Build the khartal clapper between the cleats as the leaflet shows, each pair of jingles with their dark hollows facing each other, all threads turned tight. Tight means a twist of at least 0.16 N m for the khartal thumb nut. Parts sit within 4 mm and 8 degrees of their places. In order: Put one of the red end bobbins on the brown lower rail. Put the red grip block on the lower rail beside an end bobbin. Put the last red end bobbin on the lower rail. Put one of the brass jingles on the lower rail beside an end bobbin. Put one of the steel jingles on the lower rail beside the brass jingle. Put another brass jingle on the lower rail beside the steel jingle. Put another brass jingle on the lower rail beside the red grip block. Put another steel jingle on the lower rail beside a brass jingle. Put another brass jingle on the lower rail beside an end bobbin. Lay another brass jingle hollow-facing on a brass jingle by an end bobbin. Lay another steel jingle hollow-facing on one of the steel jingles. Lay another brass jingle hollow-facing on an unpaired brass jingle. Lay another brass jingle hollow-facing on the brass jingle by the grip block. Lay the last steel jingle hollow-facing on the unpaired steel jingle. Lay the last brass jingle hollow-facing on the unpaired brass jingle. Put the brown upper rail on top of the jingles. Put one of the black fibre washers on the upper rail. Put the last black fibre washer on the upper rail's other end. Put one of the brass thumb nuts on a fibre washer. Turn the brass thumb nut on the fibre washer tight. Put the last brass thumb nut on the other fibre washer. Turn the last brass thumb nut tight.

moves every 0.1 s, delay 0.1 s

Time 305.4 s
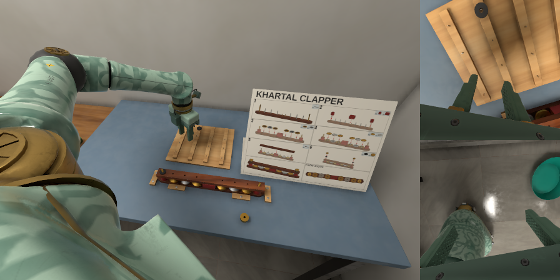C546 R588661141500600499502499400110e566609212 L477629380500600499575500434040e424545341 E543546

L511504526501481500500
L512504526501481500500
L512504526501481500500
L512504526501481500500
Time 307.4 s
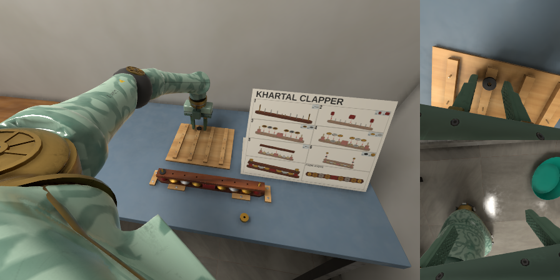C546 R588661141500600499502499400110e566609211 L487641402500600500599500483040e453556345 E543546

hold
hold
L500499499500500500460
hold
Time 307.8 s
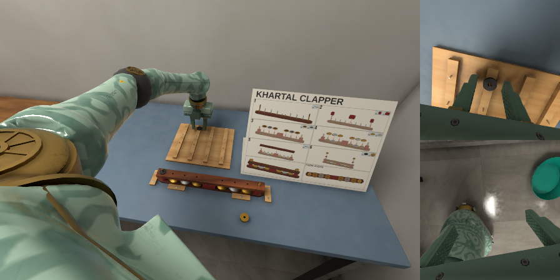C546 R588661141500600499502499400110e566609211 L487641402500600500599500483023e453556345 E543546

L500500500
hold
hold
hold
L500485499
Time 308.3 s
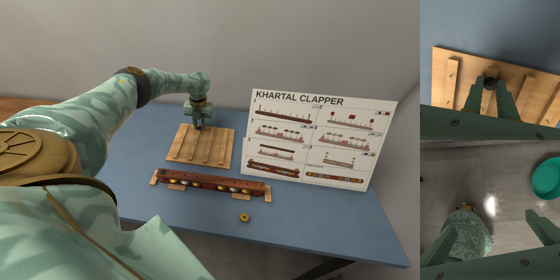C546 R588661141500600499502499400110e566609211 L487641402500600500599500483021e454556346 E543546

L502472496500502500500e485478503
L508474484500509500500
L515483471500515500500
L518489465500518500500
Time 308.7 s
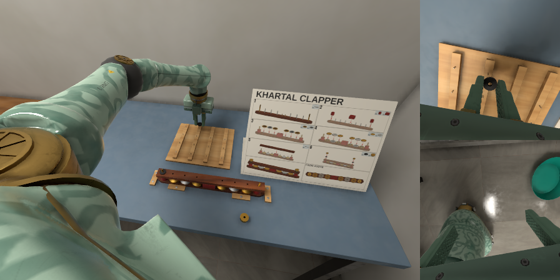C546 R588661141500600499502499400110e566609212 L490632398500600501597501474021e445548346 E543546

L518492464499519500500
L518494464499520500500
L518494464499520500500
L518493463499519500500
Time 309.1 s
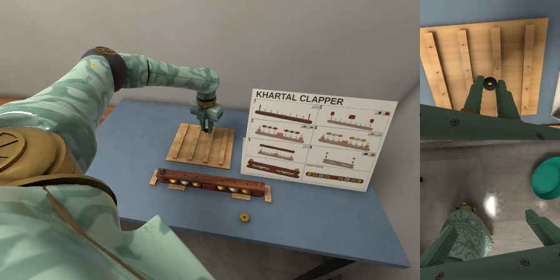C546 R588661141500600499502499400110e566609211 L497628382500600501585501448021e441545346 E543546

L517493463500519500500
L517493463500519500500e502494501
L518493463499519500500
L519493463499520501500
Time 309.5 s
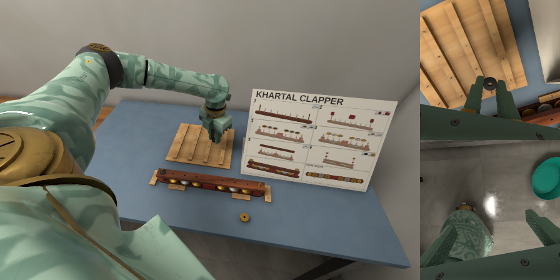C546 R588661141500600499502499400110e566609211 L505625366500600501567501426021e441543346 E543546

L519494463499520501500
L520494464500519500500
L521495465500519500500
L522496467499519500500
